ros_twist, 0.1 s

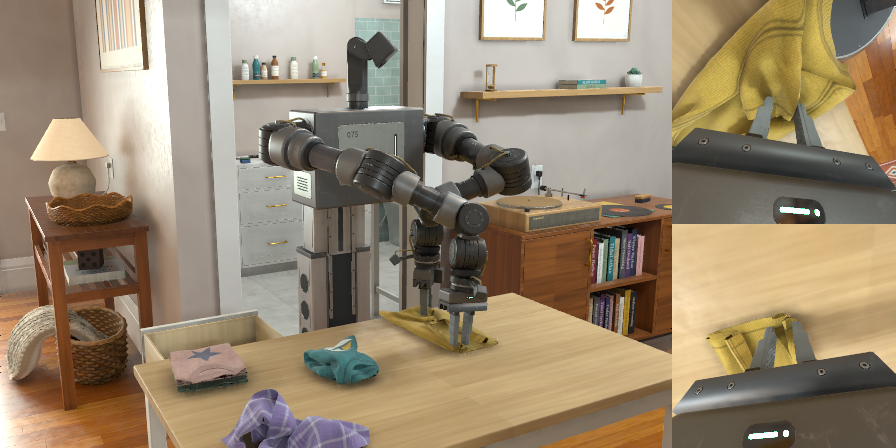R 587 -29 829, 5 -13 -99, -1 -99 13, 24. L 366 28 833, 0 0 -100, -67 74 0, 30. Base. Camera 1855 -1007 1445, -87 45 -21, 46 89 -1

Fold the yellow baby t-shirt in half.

right_twist: {linear: {x: -0.001, y: 0.027, z: -0.001}, angular: {x: 0.15, y: -0.06, z: 0.00}}
right_gripper: {position: 0.024}
left_twist: {linear: {x: -0.006, y: 0.001, z: 0.029}, angular: {x: 0.00, y: 0.00, z: 0.00}}
left_gripper: {position: 0.030}
cmd_vel: {linear: {x: 0.000, y: 0.000}, angular: {z: 0.00}}
